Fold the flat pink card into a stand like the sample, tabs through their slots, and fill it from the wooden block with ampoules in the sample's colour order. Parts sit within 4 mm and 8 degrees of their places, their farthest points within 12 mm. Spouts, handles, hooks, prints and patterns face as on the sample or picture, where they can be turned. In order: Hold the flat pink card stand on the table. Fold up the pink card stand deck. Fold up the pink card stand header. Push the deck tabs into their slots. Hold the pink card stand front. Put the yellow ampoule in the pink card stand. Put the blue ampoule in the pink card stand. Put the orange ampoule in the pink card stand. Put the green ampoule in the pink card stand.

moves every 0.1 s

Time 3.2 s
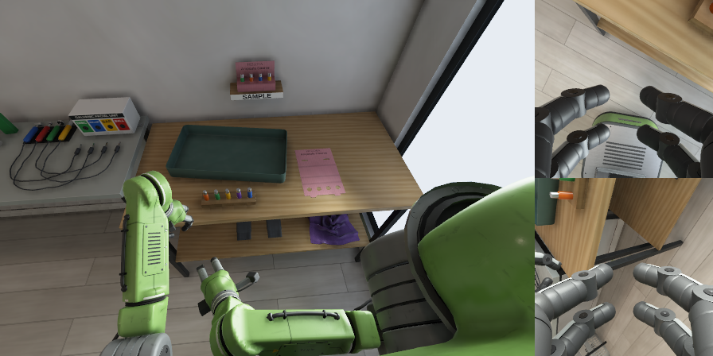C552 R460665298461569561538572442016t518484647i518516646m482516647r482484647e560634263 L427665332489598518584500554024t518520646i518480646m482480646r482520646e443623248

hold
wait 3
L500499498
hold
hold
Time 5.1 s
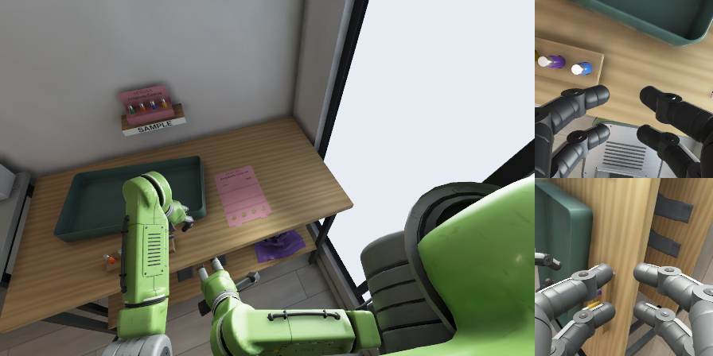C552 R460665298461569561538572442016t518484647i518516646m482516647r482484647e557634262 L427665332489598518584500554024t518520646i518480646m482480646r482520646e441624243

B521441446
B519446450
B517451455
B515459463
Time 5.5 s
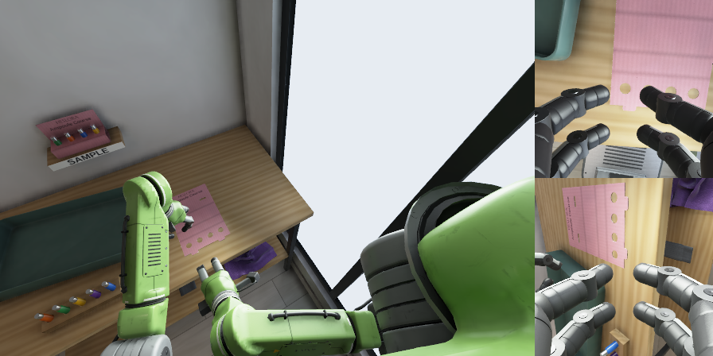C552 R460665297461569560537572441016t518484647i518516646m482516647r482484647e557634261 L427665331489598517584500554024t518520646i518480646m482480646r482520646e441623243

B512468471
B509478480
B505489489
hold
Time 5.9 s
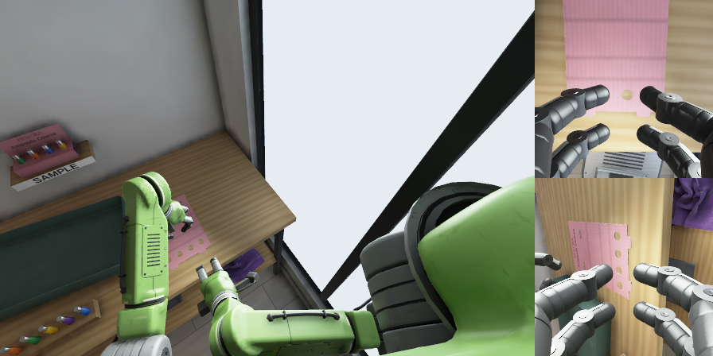C552 R459664297461569560537572441016t518484647i518516646m482516647r482484647e558634262 L426664331489598517584500554024t518520646i518480646m482480646r482520646e442623245

hold
hold
hold
hold
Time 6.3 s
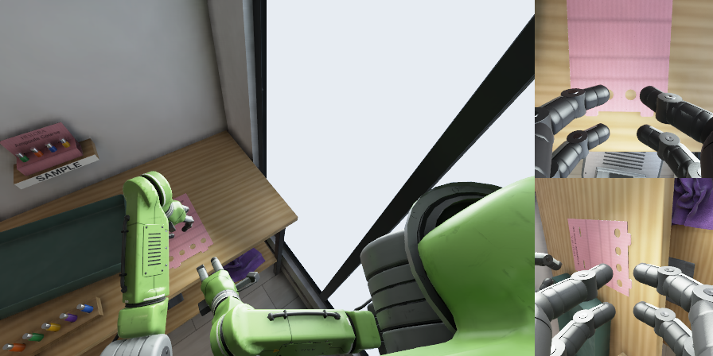C552 R460665298461569561538572442016t518484647i518516646m482516647r482484647e561634264 L427665332489598518584500554024t518520646i518480646m482480646r482520646e444624248

hold
hold
hold
hold
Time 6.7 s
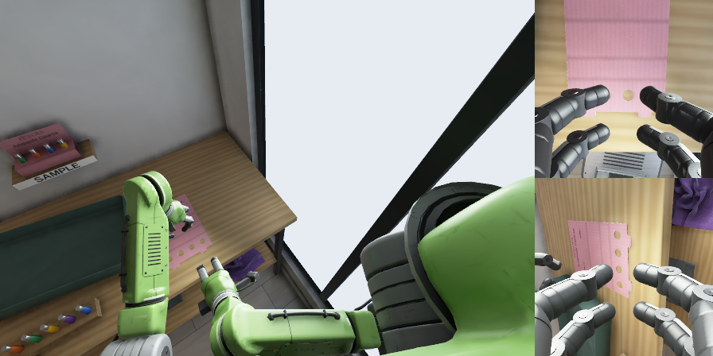C552 R460665298461569561537572442016t518484647i518516646m482516647r482484647e560634263 L427665332489598517584500554024t518520646i518480646m482480646r482520646e443624247

R498511497 L497507497
R497524497 L495517496500499500500
R496538497500499500500 L494529495
R495547497 L494536496500499500500
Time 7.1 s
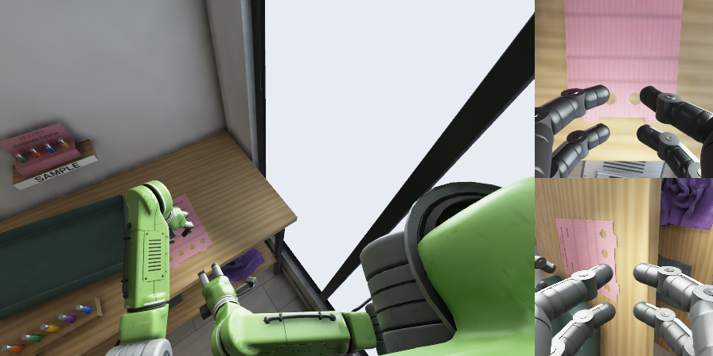C552 R459677297461569561538572442016t518484647i518516646m482516647r482484647e560636264 L425674331489598517584500555024t518520646i518480646m482480646r482520646e443626246

R496551497500499500500 L495540496
R497549497 L497538497501499500500
R499539497 L499530498
R501527498 L500520498
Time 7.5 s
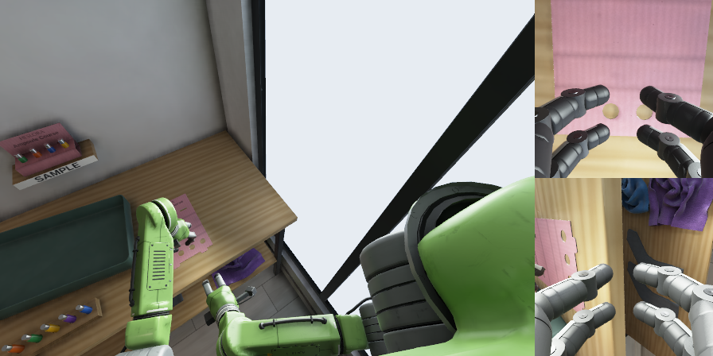C552 R457695297461569561538572442016t518484647i518516646m482516647r482484647e558639264 L424688330489598517583500555024t518520646i518480646m482480646r482520646e443631243

R501513499499499500500 L500509499
R501504499
R500500499500499500500
hold
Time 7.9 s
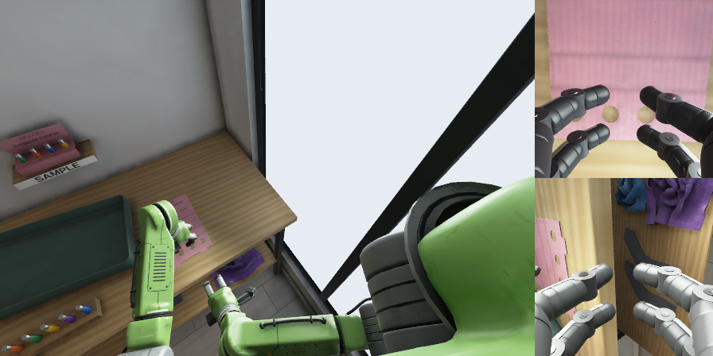C552 R457698297460570560539572442016t518484647i518516646m482516647r482484647e558640264 L424690330489598517583500555024t518520646i518480646m482480646r482520646e443632243

hold
R500499500 L501508500
L502516502
R501499500 L502519503
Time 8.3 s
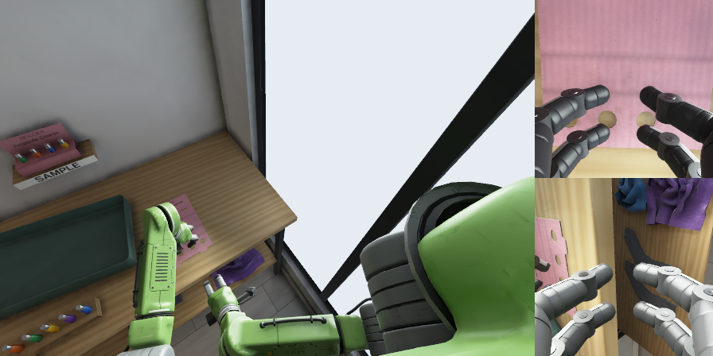C552 R457698297460570560539572442016t518484647i518516646m482516647r482484647e558640264 L424694331489598517583500555024t518520646i518480646m482480646r482520646e443633244

L502517502
R501500501 L505510495
R501500501500501501500 L509503487
L514503477
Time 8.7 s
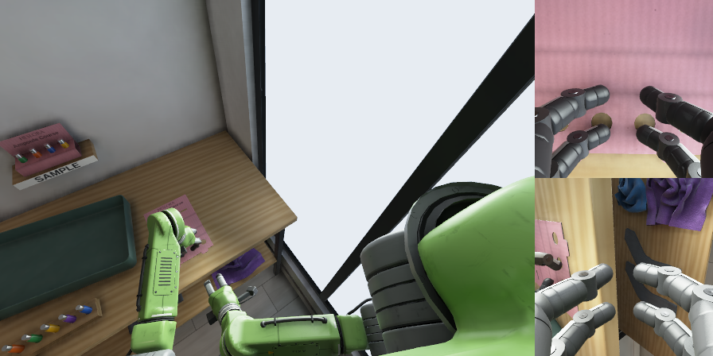C552 R458698297460570560538572442016t518484647i518516646m482516647r482484647e558640263 L426698329489598518583500555024t518520646i518480646m482481646r482519646e444634242

R500499500 L517503471m500499501r500501501
L519503469
R500499501 L519503469
L519503469499500500500m500498501r500502501
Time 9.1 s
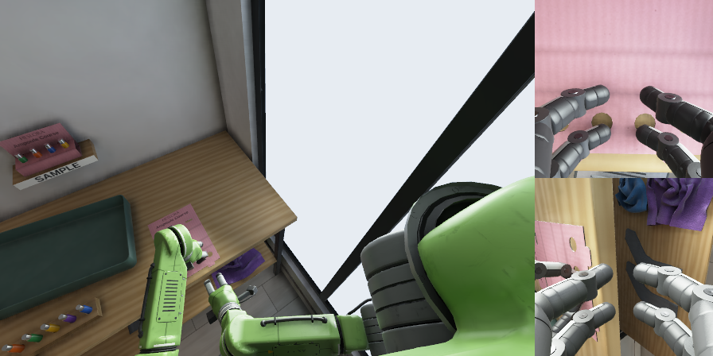C552 R458698298460569560538572442016t518484647i518516646m482516647r482484647e558640263 L433698318488598518583500555024t518520646i518480646m482481646r482519646e446635230

L519503470
R500500500 L516503475m500497501
R500500501501500500500 L511501481r500503501
R500502502503500502500 L504492491
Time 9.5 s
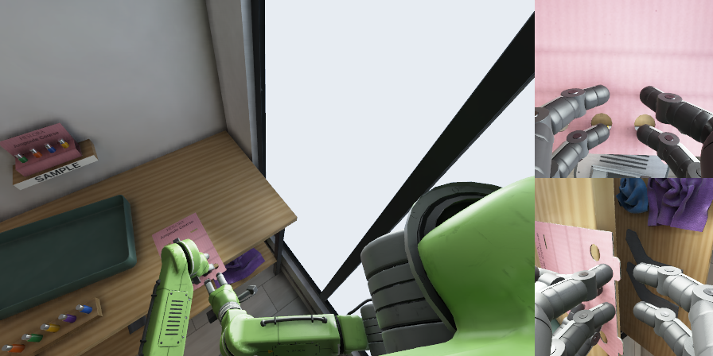C552 R458698299460569561538573443016t518484647i518516646m482516647r482484647e558640263 L440697308488598517583500555024t518520646i518480646m482479647r482520647e446635221

R499504502505500504500 L496482501499500499500m500498501
R498506503507500505500 L482484510496500498500m500501500r500499500
R497507505509500506500 L469492517494500496500
R495507507509500506500 L458499523491500495500
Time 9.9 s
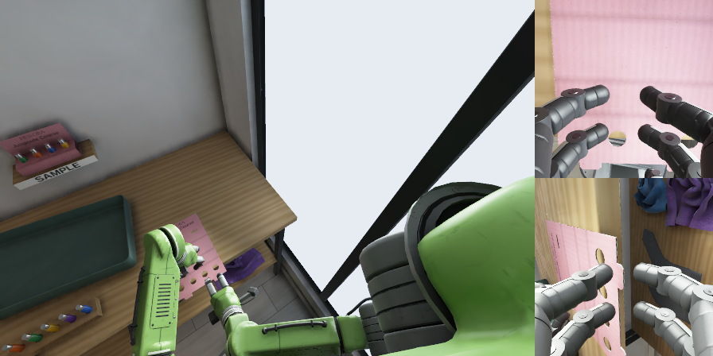C552 R456700301455558568532581451016t518484647i518516646m482516647r482484647e558641264 L430692313493599511583500555024t518520646i518480646m482479647r482520647e446633228

R494505509507500505500 L453502525490500494500
R494503509504500502500 L458505521492500495500
R495501508502500501500 L470510514495500497500
R495499507 L485514506497500499500
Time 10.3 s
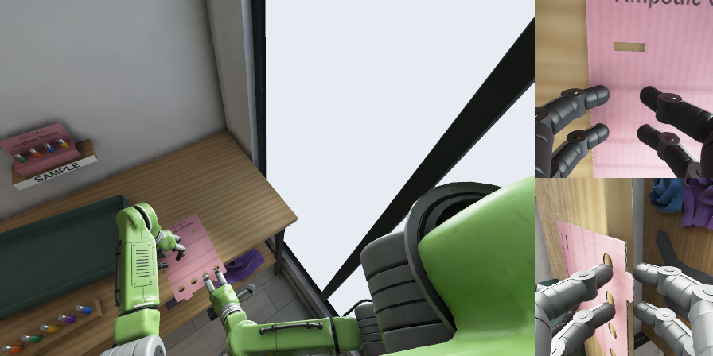C552 R454701304453553571529585456016t518484647i518516646m482516647r482484647e556642263 L415696320500600500583500555024t518520646i518480646m482480647r482520647e440630246

R496499505 L496514501
R498499503 L500509499
hold
hold
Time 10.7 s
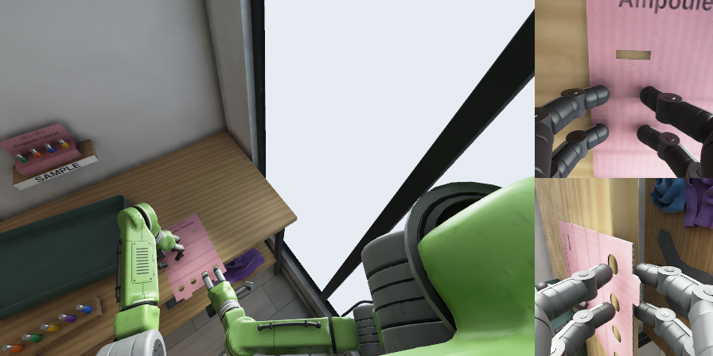C552 R453701306453552571529585456016t518484647i518516646m482516647r482484647e554642263 L414698322499600500583501555024t518520646i518480646m482479647r482520646e438631249

Lm500501500
hold
hold
R500500499t500505500i500496500m500495500r500505500
R500500498500500499500 L501504498
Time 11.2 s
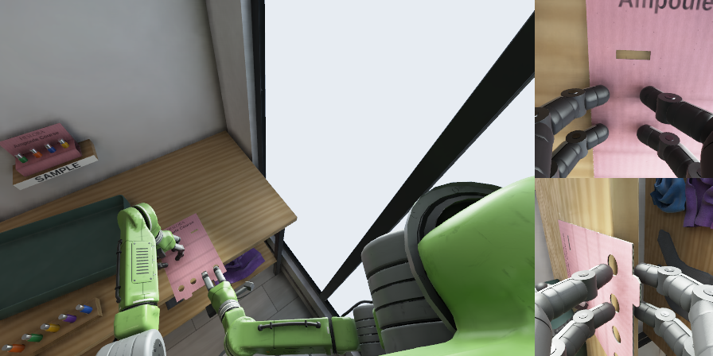C552 R453701306453553571529585456015t518485647i518515646m482515647r482485647e554642263 L414698321500600500583500555024t518520646i518480646m482479647r482520646e438631249

R499500498t500506500i500495500m500495500r500505500
Rt500506500i500495500m500494500r500506500 Lm500502500
R499498499500501500500t500505500i500495500m500495500r500505500
R500495500499501500500t500501500i500495500m500494500r500506500
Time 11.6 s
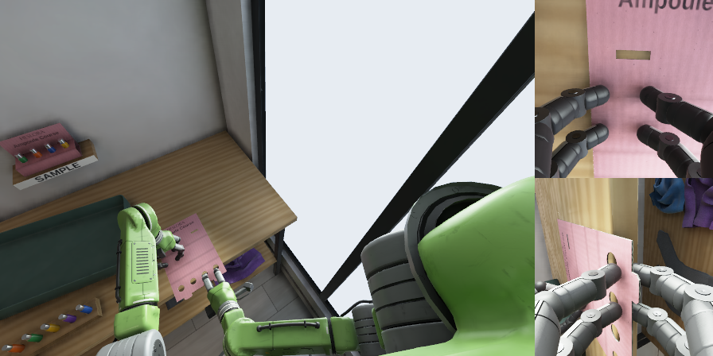C552 R452701306454553571529585456003t518491647i518510647m482509647r482491647e554642263 L414698321500600500583501555024t518520646i518480646m482479647r482520646e438631249

R498488502496500498500t500502499i500498499m500497499r500502499
R497481504493500495500t500507497i500492496m500490495r500509496 Lr500501501
R495476507490500493500t500512494i500485492m500483491r500515492
R494476509488500492500t500514493i500481491m500480489r500519490
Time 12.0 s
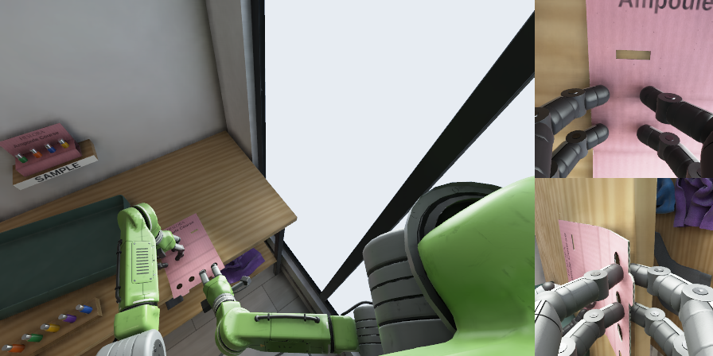C552 R452696307457560567533580450000t518493647i518508646m482507647r482493647e553641262 L414698321500600500583501555024t518520646i518480646m482479647r482520646e438631249

R494479509486501491500i500483491 Lm500503500
R494483509485500490500
R493485509484500489500i500484492
R493486510484500489500
